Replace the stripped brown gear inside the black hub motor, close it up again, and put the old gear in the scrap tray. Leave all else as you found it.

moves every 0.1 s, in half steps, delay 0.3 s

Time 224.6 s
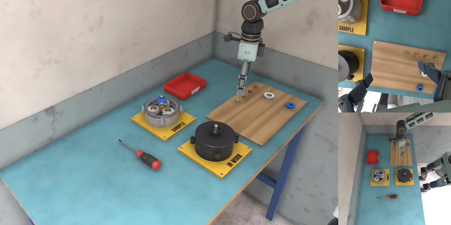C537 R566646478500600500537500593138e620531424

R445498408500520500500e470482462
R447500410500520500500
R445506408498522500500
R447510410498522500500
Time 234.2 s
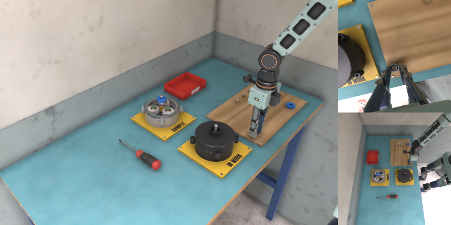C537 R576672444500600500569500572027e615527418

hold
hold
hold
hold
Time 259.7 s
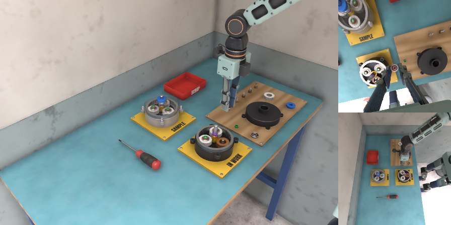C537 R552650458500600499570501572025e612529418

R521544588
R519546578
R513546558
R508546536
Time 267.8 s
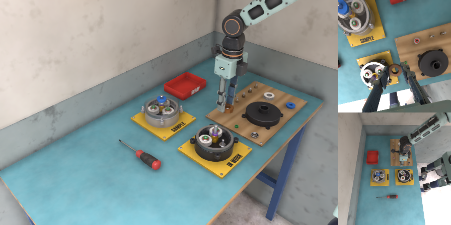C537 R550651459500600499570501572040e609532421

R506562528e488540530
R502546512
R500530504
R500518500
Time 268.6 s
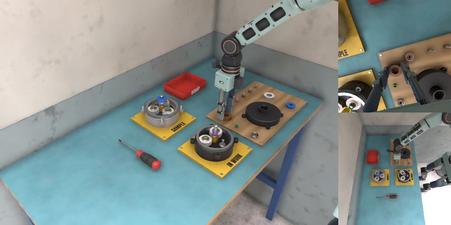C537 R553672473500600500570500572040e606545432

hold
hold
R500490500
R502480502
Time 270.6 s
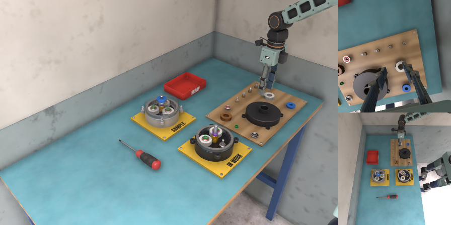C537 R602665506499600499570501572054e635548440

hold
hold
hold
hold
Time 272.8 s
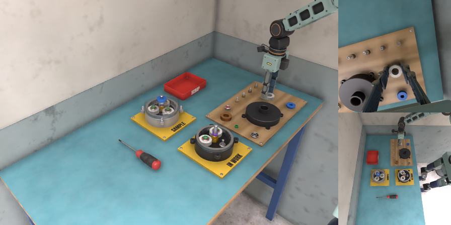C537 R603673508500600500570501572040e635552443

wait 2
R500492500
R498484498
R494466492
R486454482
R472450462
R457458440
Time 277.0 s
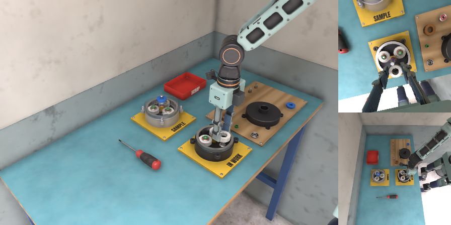C537 R542656426500600500569500572040e603525408

R500518500
R500520500
R500518502
R500514500
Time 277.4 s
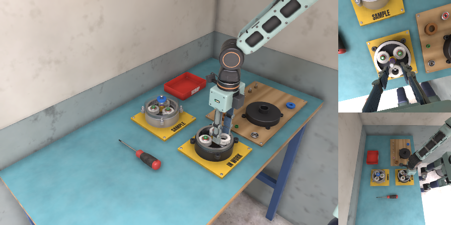C537 R542659426500600500569500572040e601527409

R500508500
hold
hold
hold
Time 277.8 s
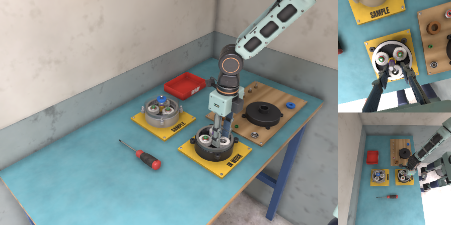C537 R542663426500600500569500572040e600528410

R500500500500500500510
R500500500500500500506
hold
hold
hold
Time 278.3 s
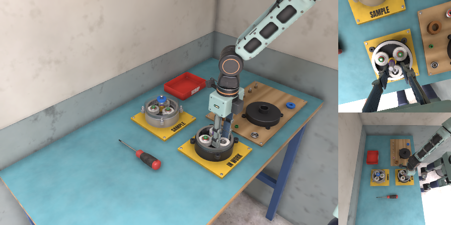C537 R542663426500600500569500572044e600528410

hold
R500494500
R500486500
R500472500
R500460500
R502444502e528478486
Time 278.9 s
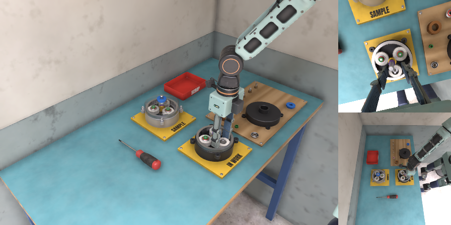C537 R542662426500600500569500572046e600527409

R506438506500502500491e534476484
R516444524500508500500
R530458544500514500500
R547480566500520500500
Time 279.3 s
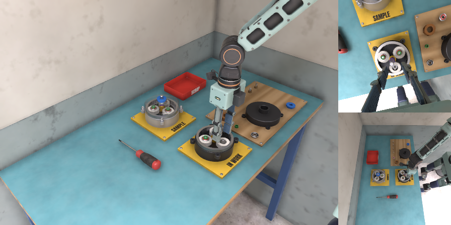C537 R542652426500600500570500572046e606523406

R557500579500524500500
R561512585500524498500
R561520587500526498500
R559522585500526500500
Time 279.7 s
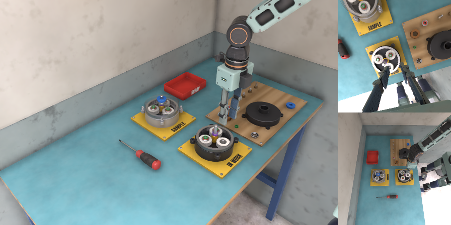C537 R550645437499600500578500563037e613520406

R561524583500524500500
R563524585500526500500e522522542
R561524587502526500500e522526544
R561524587502526500500
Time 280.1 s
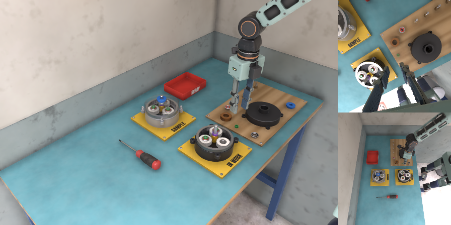C537 R563649455500600499588500547037e616524413

R561524585502526500500
R559524581502524500500
R559526581502524500500
R549536570500520500500
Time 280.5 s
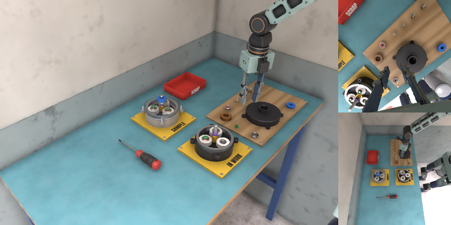C537 R576654474500600499596500529037e621530423

R536544552500516500500
R520542530502510500500
R508532512
R500516502
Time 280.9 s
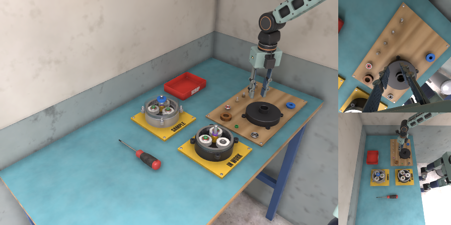C537 R588661490500600499599501513037e624538432

hold
hold
hold
hold
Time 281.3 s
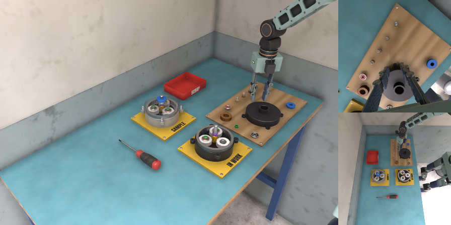C537 R589667493499600500599501510037e623541434

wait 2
R494494500500494500500
R482486504500482500500
R458484512500458500500
R436488519500436498500
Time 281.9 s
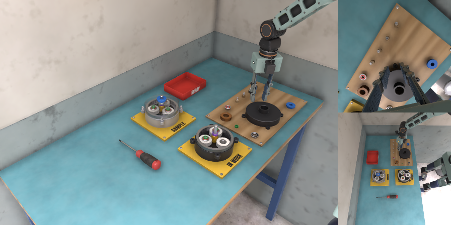C537 R589667492500600500599500512037e623540433

R426500523500426498500
R428510521500428500500e482546528
R450514514500448500500e488538524
R474514508500472500500
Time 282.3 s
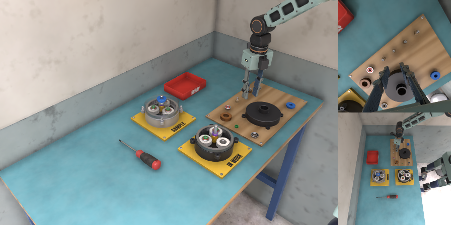C537 R577664496500600500586500551037e620545437

R490508504502490502500
R496504502502498502500
R500500500
R500500498500500500500
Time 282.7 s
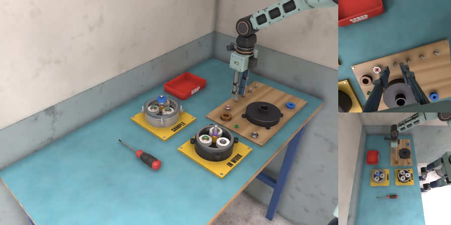C537 R570667498500600500570500572037e618551440

hold
R502500500
hold
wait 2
R500494506
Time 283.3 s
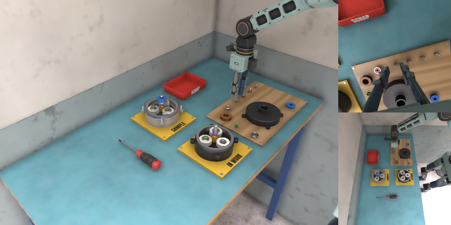C537 R570667498500600500570500572037e618551440

R502488516
R506492534
R510500550
R510508544
R506510530
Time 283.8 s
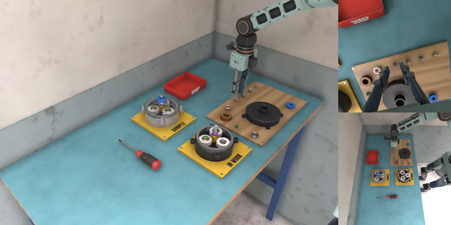C537 R570665501500600500570500572037e618553441

R502506514
hold
hold
R500500500
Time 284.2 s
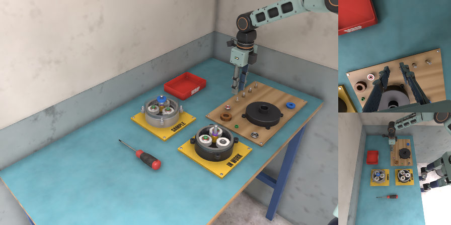C537 R572667509500600500570500572037e617558444

hold
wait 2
R508494492500510500500
R520488482500522500500
R540484464500544500500
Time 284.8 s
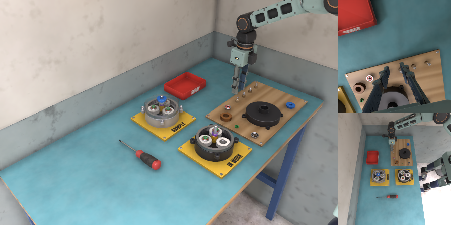C537 R572667509500600500570500572037e617558444

R558486447500566500500
R565494441500574500500
R562506445498568500500
R542516462498548500500
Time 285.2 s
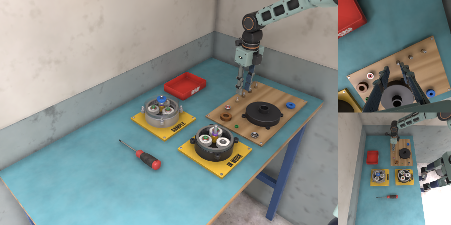C537 R580664502500600500589500546037e621548439

R522516480498526500500
R508510494
hold
R500500500500500500500
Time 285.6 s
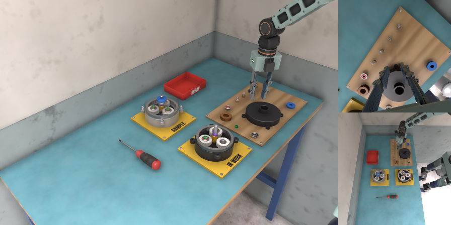C537 R589666493500600500599500511037e623540434

hold
hold
hold
hold
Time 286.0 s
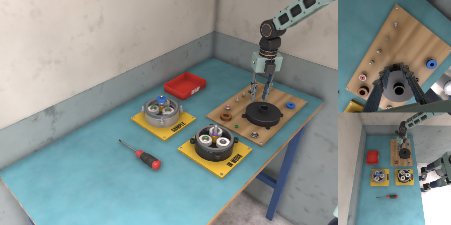C537 R590667493500600500599500510037e623540434

R500490500
R500478500
R500456500
R498440498e514474478
R498432498
R500436498
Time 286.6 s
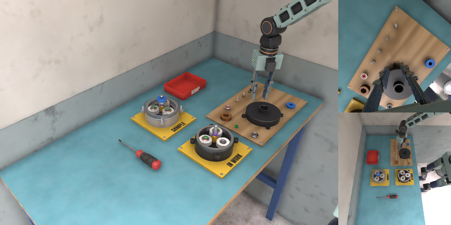C537 R590662493500600500599500510037e624538432

R500452500
R500470500
R500488500
hold
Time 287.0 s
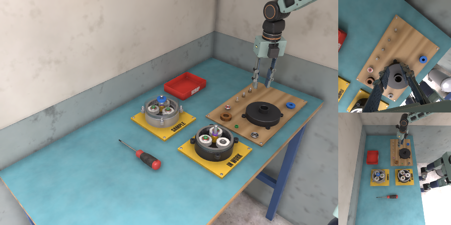C537 R589649493500600500599500510037e626532427

hold
hold
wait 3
R488508504500488500500
R474522508500472500500
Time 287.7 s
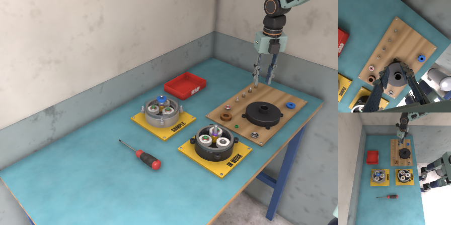C537 R589647493500600500599500510037e626532426

R452542514500450500500
R434556519500432500500
R430564519500430500500
R438564517502438500500
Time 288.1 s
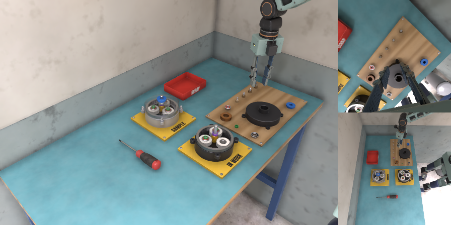C537 R584652494500600500595500530037e624536430

R458552512502456500500
R478532506502476500500
R492514502
R498504500500498502500
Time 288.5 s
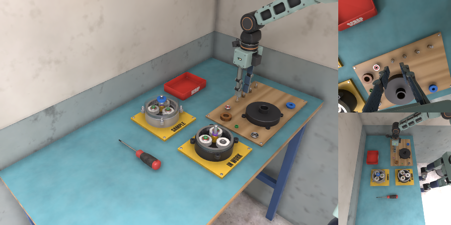C537 R571665498500600499573500569037e618549439

hold
hold
hold
hold
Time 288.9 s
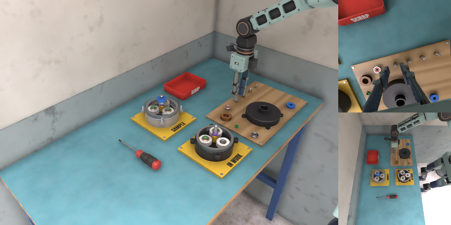C537 R570667498500600499569500572037e617551440

hold
R502494508
R502490518
R506492536
R508500550
R508508544
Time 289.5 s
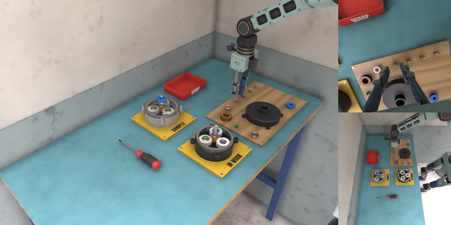C537 R570666499500600499570500572037e618551440

R506510530
R502506514
hold
R500500500
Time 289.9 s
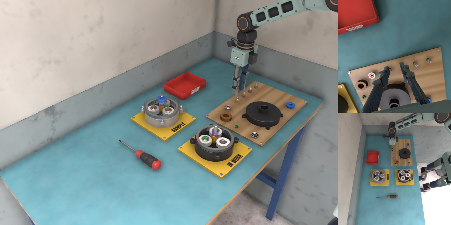C537 R572666508500600499570501572037e617558444

hold
hold
hold
hold
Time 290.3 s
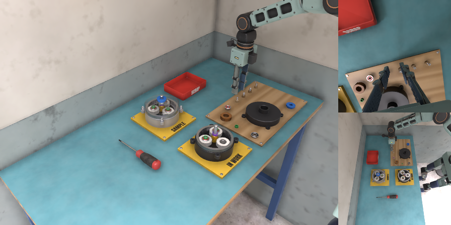C537 R572667509500600499570501572037e617558444

hold
hold
R498500502
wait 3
R494496488
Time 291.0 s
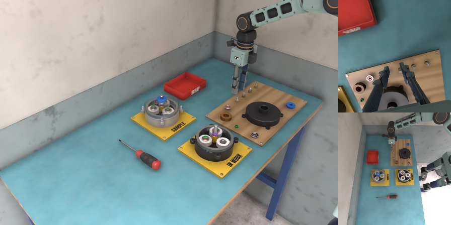C537 R572667509500600499570501572037e617559444

R484490474e502482490
R468486450e496468482
R457488430e486458472
R449496420e480460470
